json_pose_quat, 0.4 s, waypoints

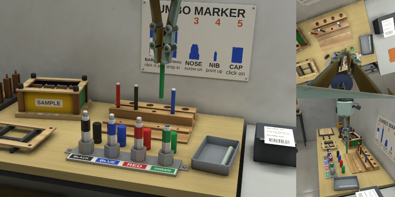R 866 -374 262, 2 0 -100, -44 -90 -1, 11. Camera -163 -594 508, 92 23 -33, 25 -97 2
{"arm": {"position": [0.866, -0.374, 0.262], "rotation": [0.004, -0.975, 0.224, -0.010], "gripper": 0.011}}

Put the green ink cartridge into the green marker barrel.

{"arm": {"position": [0.755, -0.414, 0.253], "rotation": [0.000, -0.967, 0.255, 0.001], "gripper": 0.008}}
